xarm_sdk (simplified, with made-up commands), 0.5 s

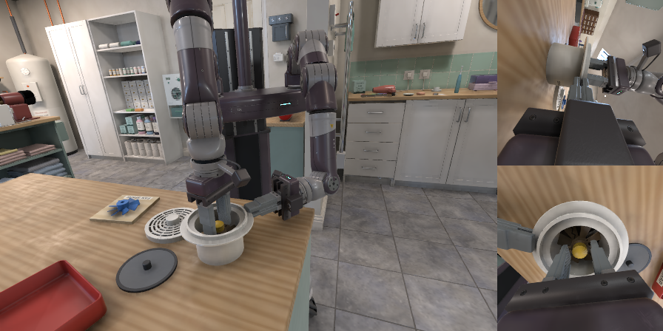R 484 -267 67, 0 0 -100, 62 -79 0, 40. L 471 -185 72, 17 -99 -2, 1 -2 100, 4. Base. Camera 940 -335 374, -89 29 -36, 33 94 -7
right.set_servo_cartesian([483.5, -267.4, 66.6, 180.0, -0.1, 38.0])
right.set_gripper_position(360)
left.set_servo_cartesian([470.7, -184.6, 72.2, 91.3, 0.2, 9.7])
left.set_gripper_position(34)
base.move(0.0, 0.0, 0.0)

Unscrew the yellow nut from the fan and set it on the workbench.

right.set_servo_cartesian([483.7, -266.9, 67.2, 179.7, -0.1, 31.8])
right.set_gripper_position(0)
left.set_servo_cartesian([471.2, -183.9, 71.3, 91.9, 0.6, 10.1])
left.set_gripper_position(3)
